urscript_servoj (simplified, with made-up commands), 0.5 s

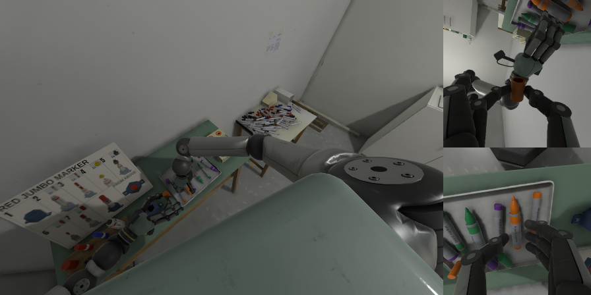R joints 48 14 -76 83 -72 -43 38, 467 20 56, 13 12 -98, -27 96 9, 27, tips 0 -23 145, 23 21 146, 0 21 146, -23 21 146. L joints 2 64 -64 115 14 23 -47, 377 97 202, 49 -87 -10, 85 50 -17, 17, tips 0 19 144, 23 -78 145, 0 -15 146, -23 -78 145. Torso joints 891. Base. Camera 119 -30 807, 52 -25 -82, -43 -90 0
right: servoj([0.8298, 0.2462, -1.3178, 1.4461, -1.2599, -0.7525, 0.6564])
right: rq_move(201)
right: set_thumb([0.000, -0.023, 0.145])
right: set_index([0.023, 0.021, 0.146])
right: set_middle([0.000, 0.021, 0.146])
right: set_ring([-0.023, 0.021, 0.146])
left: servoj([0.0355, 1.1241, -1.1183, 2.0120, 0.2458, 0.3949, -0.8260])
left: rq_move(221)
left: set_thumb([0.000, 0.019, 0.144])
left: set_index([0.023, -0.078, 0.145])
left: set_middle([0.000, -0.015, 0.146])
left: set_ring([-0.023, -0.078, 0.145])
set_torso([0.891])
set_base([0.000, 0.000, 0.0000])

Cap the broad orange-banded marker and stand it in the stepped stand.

right: servoj([0.8259, 0.1902, -1.3375, 1.3036, -1.2412, -0.7148, 0.6010])
right: rq_move(200)
right: set_thumb([0.000, -0.024, 0.145])
right: set_index([0.023, 0.022, 0.146])
right: set_middle([0.000, 0.022, 0.146])
right: set_ring([-0.023, 0.022, 0.146])
left: rq_move(252)
left: set_thumb([0.000, -0.008, 0.131])
left: set_middle([0.000, 0.023, 0.121])
set_base([0.000, 0.000, -0.0002])
